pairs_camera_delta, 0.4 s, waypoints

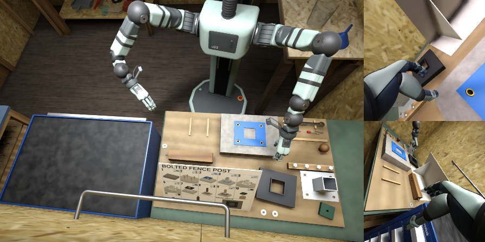R -168 -96 1061, 26 55 79, 61 54 -58, 81, tips 13 -10 103, 18 89 104, 3 90 105, -11 90 102. L 445 143 986, 7 37 93, 15 -92 36, 47, tips 13 -10 105, 19 -69 105, 5 -69 105, -8 -34 55. Base. Camera 1136, -9 -38 -92

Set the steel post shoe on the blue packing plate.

R: position x=+2 y=-1 z=-1 rotation rx=+0.3 ry=-0.3 rz=+0.1 thumb thumb_x=+0 thumb_y=+0 thumb_z=+0 | L: position x=+3 y=+0 z=+1 rotation rx=+0.0 ry=-0.2 rz=+0.1 grip=-1 thumb thumb_x=+0 thumb_y=+0 thumb_z=+0 index index_x=+0 index_y=+0 index_z=+0 middle middle_x=+0 middle_y=+1 middle_z=+0 ring ring_x=+0 ring_y=+0 ring_z=+0 | base forward=+40 left=+75 turn_left=+10.6
